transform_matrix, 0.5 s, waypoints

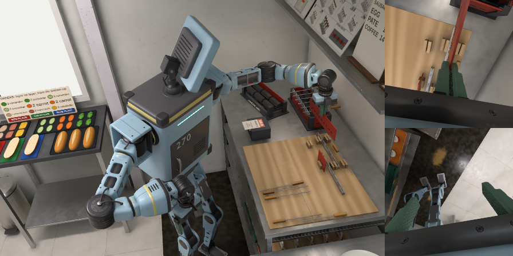R 298 -269 134, 0 0 -100, 0 -100 0, 110. L 430 616 196, 0 1 -100, 63 77 0, 3. Base. Camera 1040 -863 1337, -58 54 -61, 74 66 -12
right matrix: 1.000 0.001 -0.002 0.298 0.001 -1.000 0.002 -0.269 -0.002 -0.002 -1.000 0.134; gripper: 0.110
left matrix: -0.774 0.633 -0.004 0.430 0.633 0.774 0.008 0.616 0.008 0.003 -1.000 0.196; gripper: 0.003
base: 0.000 0.000 0.000

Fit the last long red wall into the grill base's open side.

left matrix: -0.829 0.559 -0.003 0.239 0.559 0.829 0.005 0.691 0.006 0.002 -1.000 0.186; gripper: 0.000
